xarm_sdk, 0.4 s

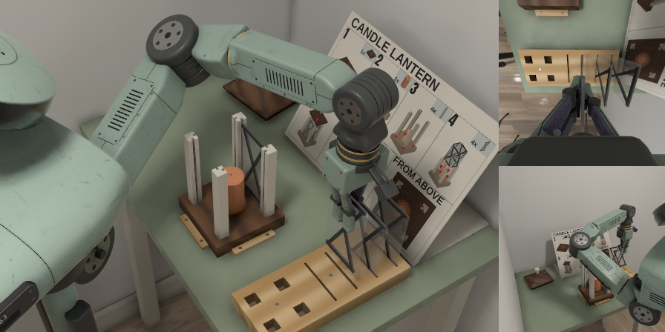R 519 -334 982, 0 0 -100, 91 -41 0, 2. Base. Camera -184 -612 1855, 58 39 -72, 56 -83 0
arm.set_servo_cartesian([518.8, -334.5, 982.4, 179.8, 0.0, 66.1])
arm.set_gripper_position(16)
base.move(0.0, 0.0, 0.0)

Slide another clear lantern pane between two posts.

arm.set_servo_cartesian([513.0, -276.5, 1073.3, 179.8, -0.1, 66.1])
arm.set_gripper_position(0)
